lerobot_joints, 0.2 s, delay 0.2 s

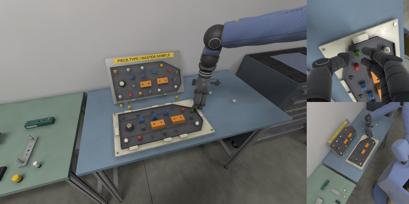R joints 119 44 -124 115 -70 18 -14, 673 -264 71, -9 3 -100, -98 16 9, 15, tips 0 -19 177, 15 18 178, -15 19 178. Torso joints 641. Head -2 43. Camera 139 -8 595, 73 -2 -68, -3 -100 0
{"j1.pos": 118.5, "j2.pos": 43.8, "j3.pos": -123.7, "j4.pos": 115.1, "j5.pos": -70.2, "j6.pos": 17.7, "j7.pos": -13.5, "grip.pos": 10, "thumb_x.pos": 0.0, "thumb_y.pos": -19.3, "thumb_z.pos": 176.6, "index_x.pos": 15.2, "index_y.pos": 17.9, "index_z.pos": 178.1, "middle_x.pos": -15.2, "middle_y.pos": 18.6, "middle_z.pos": 178.1, "t1.pos": 640.5, "pan.pos": -1.5, "tilt.pos": 43.0}

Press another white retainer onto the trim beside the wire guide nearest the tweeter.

{"j1.pos": 119.9, "j2.pos": 48.3, "j3.pos": -126.0, "j4.pos": 110.7, "j5.pos": -72.1, "j6.pos": 18.4, "j7.pos": -13.7, "grip.pos": 10, "thumb_x.pos": 0.0, "thumb_y.pos": -19.1, "thumb_z.pos": 176.7, "index_x.pos": 15.2, "index_y.pos": 17.7, "index_z.pos": 178.1, "middle_x.pos": -15.2, "middle_y.pos": 18.2, "middle_z.pos": 178.1, "t1.pos": 640.0, "pan.pos": -1.6, "tilt.pos": 43.0}
